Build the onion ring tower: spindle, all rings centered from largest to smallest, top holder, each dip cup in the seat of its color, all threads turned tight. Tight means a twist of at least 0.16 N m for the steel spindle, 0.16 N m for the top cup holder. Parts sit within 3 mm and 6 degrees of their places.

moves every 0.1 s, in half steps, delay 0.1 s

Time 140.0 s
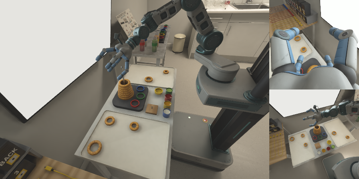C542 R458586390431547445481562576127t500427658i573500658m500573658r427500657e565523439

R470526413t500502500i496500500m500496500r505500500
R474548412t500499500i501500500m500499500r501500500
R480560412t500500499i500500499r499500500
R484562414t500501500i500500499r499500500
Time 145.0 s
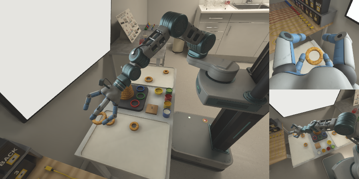C542 R447612339432547443480562575089t500451657i548500657m500560657r441500658e541542404

R532428582501500498500
R532428584
R534428584501500498500
R532428584500502500500
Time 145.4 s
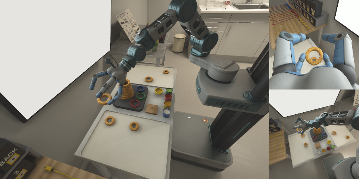C542 R454597356432547444480562576089t500451657i548500657m500559657r441500658e552530418

R532426584
R532428584
R532432588
R535444593501500498500
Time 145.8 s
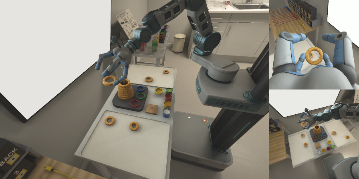C542 R461582374431547445481562576089t500451657i548500657m500559657r441500658e565521429

R535454598e556486552
R535474598
R533492592500500500500
R522506574
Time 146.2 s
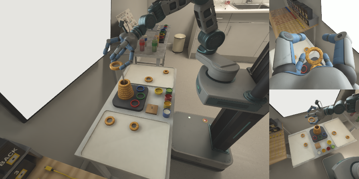C542 R469574394431547445482562576089t500451657i548500657m500559657r441500658e576517440

R516512550
R509510529
hold
hold
